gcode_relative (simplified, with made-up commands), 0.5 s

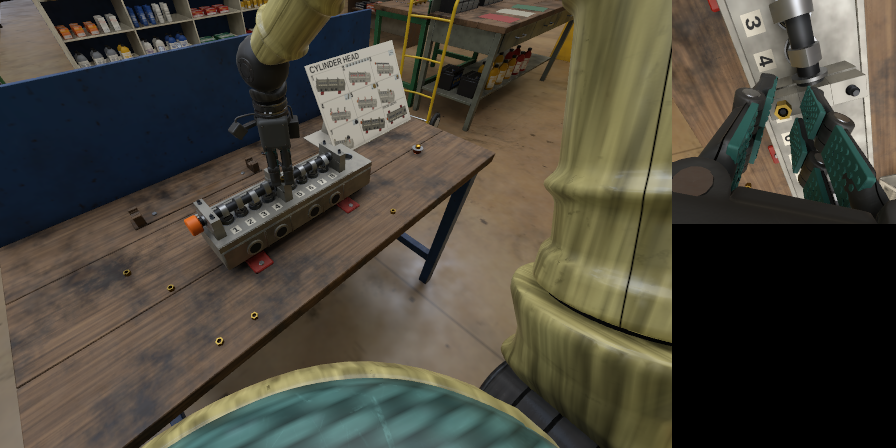R 662 -118 176, 1 0 -100, 98 -22 1, 24. Base. Camera 124 -31 571, 63 -26 -73, -38 -92 0

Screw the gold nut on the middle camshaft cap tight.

G91 G1 X-0.3 Y0.2 Z-0.6 A-0.5 B0.3 C58.8 S24.0
